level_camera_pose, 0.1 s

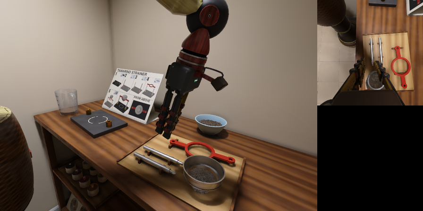R 35 197 405, -22 96 15, 58 1 81, 34. Base. Camera 384, 1 32 95, 100 -3 0
R509549351478596515558501581034 B500500500

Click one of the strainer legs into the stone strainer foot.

R509549351478596515558500581034 B496528510
